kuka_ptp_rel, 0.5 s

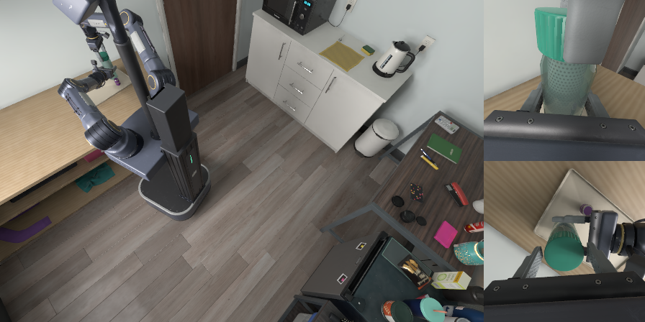R joints 18 58 29 53 134 -78 160, 634 -293 178, -1 0 -100, -51 86 1, 73. L joints -19 98 17 42 93 23 35, 640 -306 81, 41 -87 -28, -90 -43 0, 59. Torso joints 541. Base. Camera -665 452 1186, 15 -46 -88, -88 -47 10

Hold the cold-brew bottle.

R: PTP_REL {A1 0.51, A2 0.41, A3 1.49, A4 -0.14, A5 -1.24, A6 -0.63, A7 -10.13}
L: PTP_REL {A1 0.01, A2 0.00, A3 0.02, A4 0.03, A5 0.02, A6 0.00, A7 -0.05}
L: GRIP(49.1)
